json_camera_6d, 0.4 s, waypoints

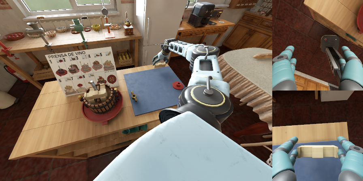R 216 -265 838, -8 25 97, 98 -16 12, 97, tips 19 -56 131, 19 57 131, -19 60 130, -19 -60 130. L -413 218 133, 0 62 79, 72 -55 43, 112, tips 19 66 131, 19 -66 131, -19 -66 131, -19 66 131. Base. Head -44 52. Camera 584, 0 -61 -79
{"right": {"position": [0.216, -0.265, 0.838], "rotation": [-0.181, -0.956, 0.230, 0.980, -0.156, 0.121], "gripper": 0.097, "thumb": [0.019, -0.056, 0.131], "index": [0.019, 0.057, 0.131], "middle": [-0.019, 0.060, 0.130], "ring": [-0.019, -0.060, 0.130]}, "left": {"position": [-0.413, 0.218, 0.133], "rotation": [-0.694, -0.567, 0.443, 0.720, -0.548, 0.427], "gripper": 0.112, "thumb": [0.019, 0.066, 0.131], "index": [0.019, -0.066, 0.131], "middle": [-0.019, -0.066, 0.131], "ring": [-0.019, 0.066, 0.131]}, "base": [0.000, 0.000, 0.000], "head": [-0.768, 0.908]}

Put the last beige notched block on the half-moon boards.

{"right": {"position": [0.109, -0.234, 0.785], "rotation": [-0.181, -0.956, 0.231, 0.980, -0.156, 0.124], "gripper": 0.097, "thumb": [0.019, -0.056, 0.131], "index": [0.019, 0.057, 0.131], "middle": [-0.019, 0.040, 0.133], "ring": [-0.019, -0.041, 0.133]}, "left": {"position": [-0.414, 0.219, 0.133], "rotation": [-0.695, -0.567, 0.442, 0.719, -0.549, 0.426], "gripper": 0.112, "thumb": [0.019, 0.066, 0.131], "index": [0.019, -0.066, 0.131], "middle": [-0.019, -0.066, 0.131], "ring": [-0.019, 0.066, 0.131]}, "base": [0.000, 0.000, 0.000], "head": [-0.767, 0.908]}
